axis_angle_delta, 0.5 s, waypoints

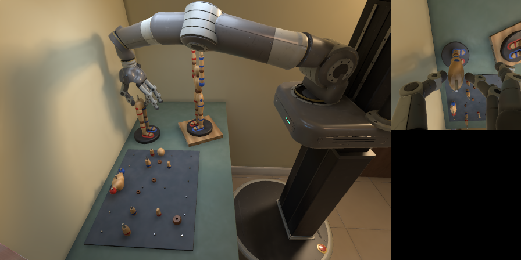R 736 -215 210, -1 1 -100, -99 13 2, 40, tips 0 -33 176, 30 96 175, 0 31 177, -30 95 176. Base. Camera 432 597 692, 4 -77 -63, -100 -2 -4

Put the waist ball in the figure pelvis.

position: -0.1 0.2 3.7; gripper: 4.4; thumb: 0.0 -0.2 0.0; index: 0.0 2.7 -1.7; middle: 0.0 0.2 0.1; ring: 0.0 2.8 -1.8
base: 0.0 0.0 0.0
